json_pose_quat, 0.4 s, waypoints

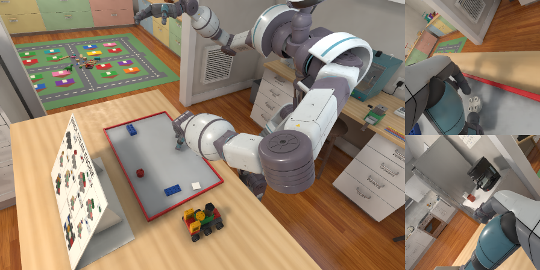R 628 -411 457, 53 81 -25, 82 -57 -9, 119, tips 21 -14 152, 30 130 154, 6 130 155. L 572 -8 15, 23 -9 -97, 33 94 -1, 23, tips 24 -28 133, 25 -89 135, 9 -54 93. Base. Camera 766 741 783, -29 -68 -67, -95 30 10
{"right": {"position": [0.628, -0.411, 0.457], "rotation": [0.315, -0.711, -0.344, -0.527], "gripper": 0.119, "thumb": [0.021, -0.014, 0.152], "index": [0.030, 0.130, 0.154], "middle": [0.006, 0.130, 0.155]}, "left": {"position": [0.572, -0.008, 0.015], "rotation": [0.124, 0.164, 0.978, -0.024], "gripper": 0.023, "thumb": [0.024, -0.028, 0.133], "index": [0.025, -0.089, 0.135], "middle": [0.009, -0.054, 0.093]}, "base": [0.000, 0.000, 0.000]}

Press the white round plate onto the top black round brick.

{"left": {"position": [0.573, -0.009, 0.007], "rotation": [0.125, 0.164, 0.978, -0.024], "gripper": 0.017, "thumb": [0.024, -0.033, 0.133], "index": [0.025, -0.084, 0.135], "middle": [0.009, -0.054, 0.092]}}
